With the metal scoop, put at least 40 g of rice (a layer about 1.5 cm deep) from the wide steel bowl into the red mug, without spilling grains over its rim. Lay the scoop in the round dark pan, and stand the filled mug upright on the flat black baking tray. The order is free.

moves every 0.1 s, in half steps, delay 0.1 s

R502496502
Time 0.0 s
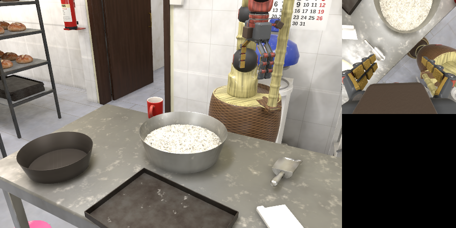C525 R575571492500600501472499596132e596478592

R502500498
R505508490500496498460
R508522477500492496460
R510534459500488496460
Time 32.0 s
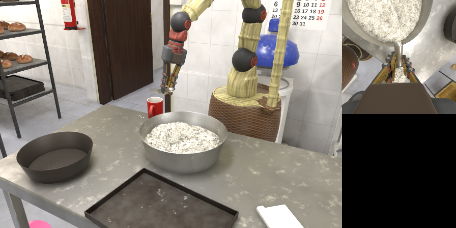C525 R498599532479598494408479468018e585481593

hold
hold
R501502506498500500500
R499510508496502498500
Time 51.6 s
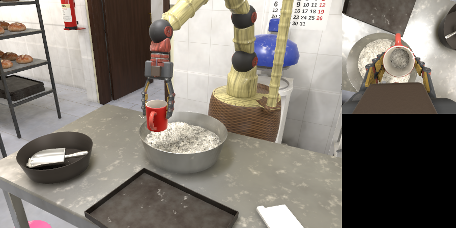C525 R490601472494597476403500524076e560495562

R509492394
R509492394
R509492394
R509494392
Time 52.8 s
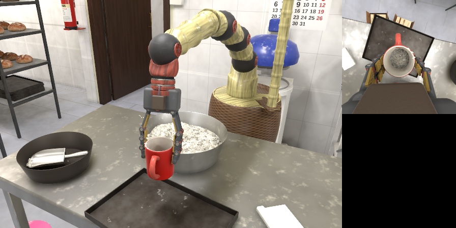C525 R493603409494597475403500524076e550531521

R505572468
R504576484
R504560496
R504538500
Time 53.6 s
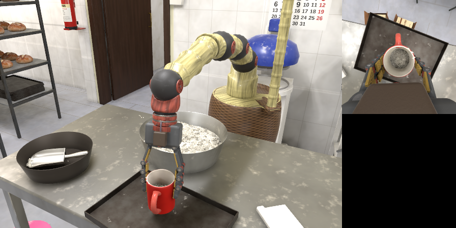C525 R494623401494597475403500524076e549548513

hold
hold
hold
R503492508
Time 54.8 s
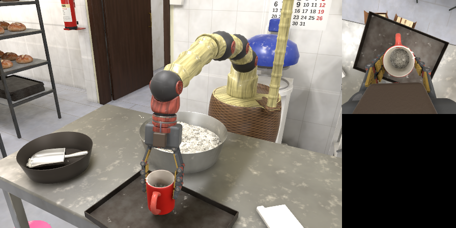C525 R494625402494597475403500524076e548548513

R501528506
R501528508
R501520506
R503512506
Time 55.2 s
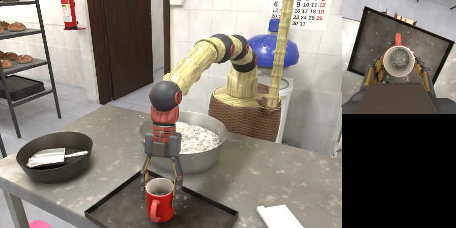C525 R493632402494597475403500524076e548551512

R505504507
R503500506500500500540
hold
hold
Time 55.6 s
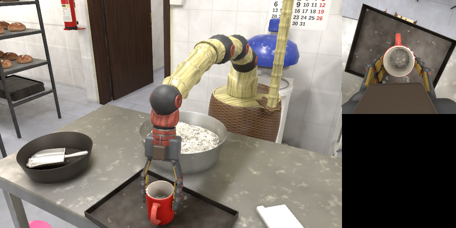C525 R493633402494597475403500524076e548551512

R504496504
hold
R503498506
hold
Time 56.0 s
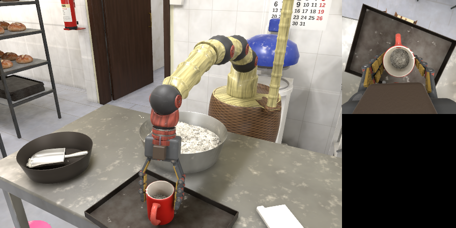C525 R493633402494597475403500524090e548552512

hold
hold
hold
hold
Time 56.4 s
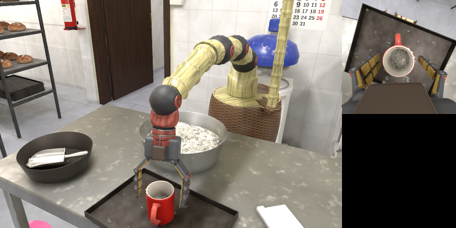C525 R493634402494597475403500524116e548552512

hold
R504486504
R504474504
R505456507
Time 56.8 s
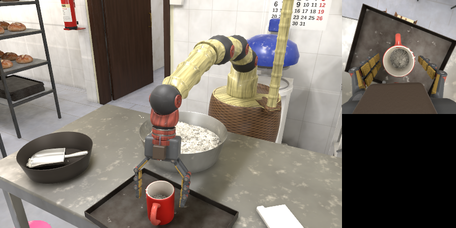C525 R493633402494597475403500524116e548552512

R507440511
R510424517
R515418526
R522416538
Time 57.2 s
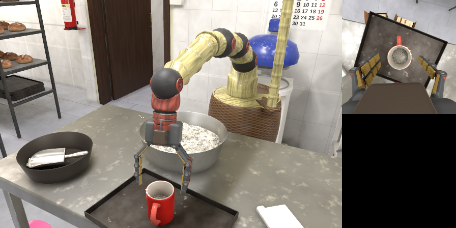C525 R494621403494596474403500524116e549545514

R525418547
R527428549
R524442543
R519460532
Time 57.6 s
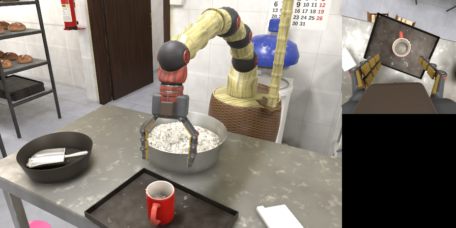C525 R499605412494596474403500524116e553528522

R512474521
hold
hold
R502496504
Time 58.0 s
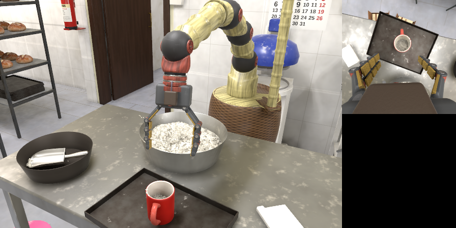C525 R501601415494597475403500524116e555522525

hold
hold
hold
hold
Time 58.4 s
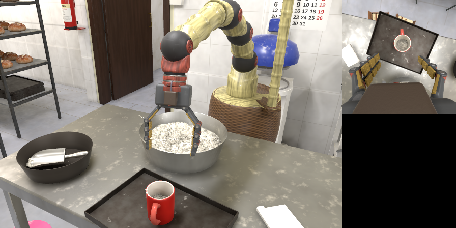C525 R501601415494597475403500524116e555522525

R502496502
hold
hold
hold
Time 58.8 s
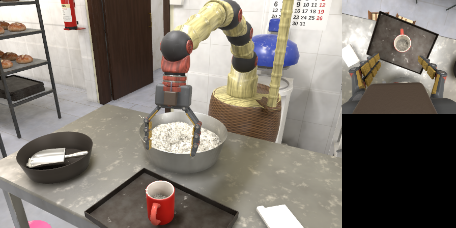C525 R501601415494597475403500524116e555522525

R500494502498506500500
R498494498496514498500
R495494493495526493500
R489494491493538489500
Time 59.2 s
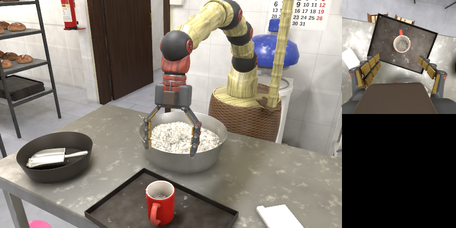C525 R500601414493596473406503533116e555523525

R485494488489550485500
R483492486487558485500
R484492484487560485500
R484492482489560485500
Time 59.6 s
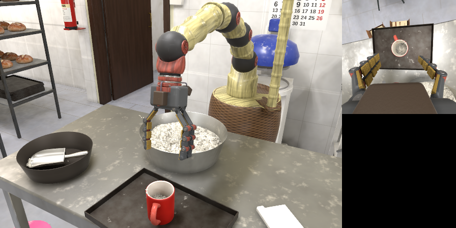C525 R497600411493595470423514562116e554524524

R484492482488560483500
R482492484487560485500
R481490486487558485500
R483492486487558485500
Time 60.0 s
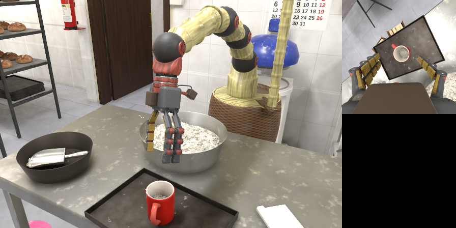C525 R492599406489593466463528589116e552528522

R484494484487560485500
R484494484487560485500
R484490482487560485500
R484492484487558485500
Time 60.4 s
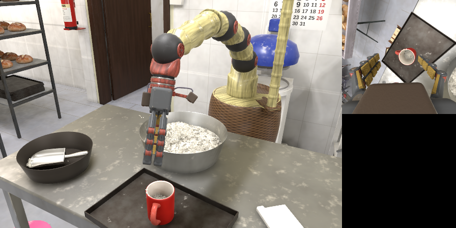C525 R488599401484592464508537592116e551533519

R485494488489552485500
R489494491491546487500
R492492495493534491500
R498494498494520495500
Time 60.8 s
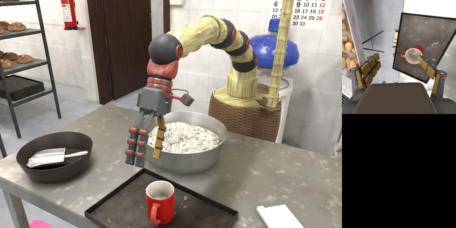C525 R485598398481592464539540583116e549538517

R502494504498508500500
hold
R503496506
R503498506498500500500
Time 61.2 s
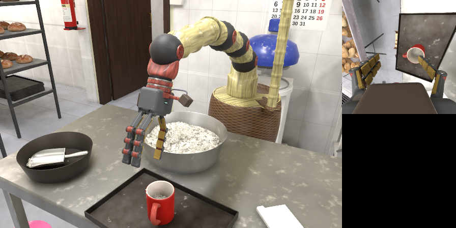C525 R484598398480591465544541580116e549539516

hold
hold
R503496506
hold
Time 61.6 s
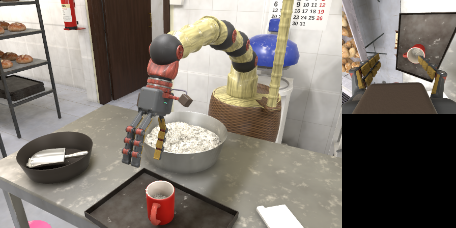C525 R484598398480591464544541580116e549539516

hold
hold
hold
hold
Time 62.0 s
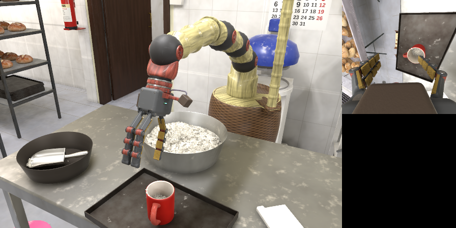C525 R484598398480591464544541580116e549539516

hold
hold
hold
hold
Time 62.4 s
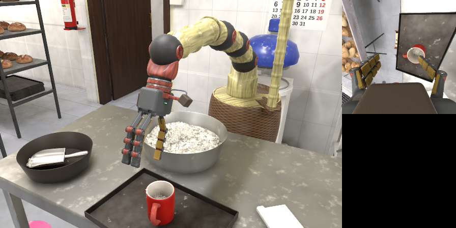C525 R484598398480591464544541580116e549539516

hold
hold
hold
hold
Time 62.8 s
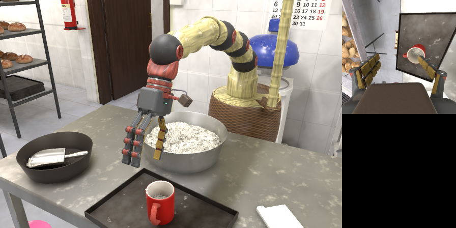C525 R484598398480591464544541580116e549539516

done
